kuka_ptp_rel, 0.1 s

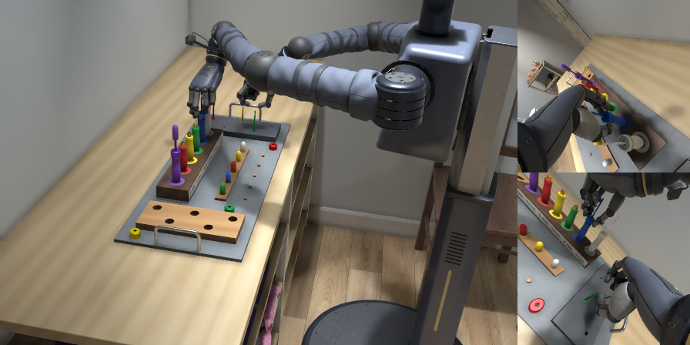R joints 66 52 -75 116 -133 56 -139, 540 -136 103, 11 6 -99, 87 47 13, 12, tips 18 27 106, 17 66 108, 7 43 74, -10 40 66, -21 40 59. L joints 87 -8 -89 43 60 -116 129, 624 39 142, -3 0 -100, -8 -100 0, 25, tips 15 -27 124, 24 -68 126, 6 -67 125, -10 -41 66, -21 -39 60. Torso joints 681. Base. Camera -101 1437 854, 31 -81 -50, -92 -39 5

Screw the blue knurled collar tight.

R: PTP_REL {A1 0.02, A2 -0.04, A3 0.00, A4 0.04, A5 -0.05, A6 0.08, A7 0.06}
R: GRIP(12.8)
L: PTP_REL {A1 0.00, A2 0.12, A3 0.03, A4 0.21, A5 0.02, A6 -0.04, A7 0.08}
L: GRIP(25.1)
